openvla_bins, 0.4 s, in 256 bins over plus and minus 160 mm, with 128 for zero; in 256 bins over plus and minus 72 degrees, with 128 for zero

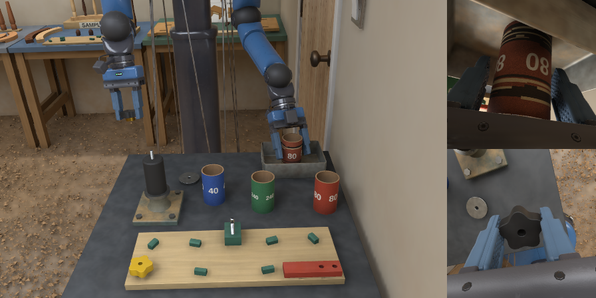R -247 -91 1107, 10 96 26, -98 4 21, 44. L 195 11 1183, 17 98 -10, 97 -15 20, 72. Base. Camera 640, -4 -87 -48

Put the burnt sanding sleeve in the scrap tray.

128 128 128 128 128 128 86 128 123 125 128 128 128 218 128 128 128
